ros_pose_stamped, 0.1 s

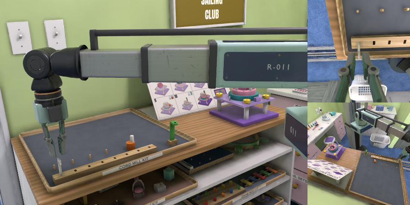R 754 -81 101, 0 0 -100, -83 -56 0, 13. Base. Camera 471 619 421, 3 -96 -28, -100 -2 -5
pose: {position: {x: 0.7539, y: -0.0806, z: 0.1007}, orientation: {x: -0.882, y: 0.471, z: 0.001, w: 0.000}}
gripper: {position: 0.0130}
base: {forward: 0.0000, left: 0.0000, turn_left: 0.000}

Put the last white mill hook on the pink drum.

pose: {position: {x: 0.7534, y: -0.0805, z: 0.0786}, orientation: {x: -0.873, y: 0.487, z: 0.001, w: 0.000}}
